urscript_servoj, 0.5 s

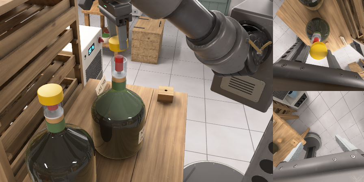R joints 141 32 -132 99 -74 40 146, 512 -317 384, 0 0 -100, 0 -100 0, 110. L joints 154 51 -125 123 -81 46 42, 376 347 403, -5 -12 -99, 92 -39 0, 55. Torso joints 649. Base. Camera -75 863 715, 48 -66 -58, -79 -61 5
servoj([2.4642, 0.5601, -2.2974, 1.7238, -1.2995, 0.6909, 2.5533]) # right
rq_move(0) # right
servoj([2.6919, 0.8974, -2.1820, 2.1513, -1.4134, 0.8008, 0.7318]) # left
rq_move(128) # left
set_torso([0.649])
set_base([0.000, 0.000, 0.0000])

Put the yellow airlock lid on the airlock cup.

servoj([2.4666, 0.5594, -2.2966, 1.7251, -1.3008, 0.6915, 2.5543]) # right
servoj([2.7589, 0.9107, -2.2612, 2.1635, -1.4083, 0.8132, 0.6992]) # left
rq_move(136) # left
set_base([0.000, 0.000, -0.0005])
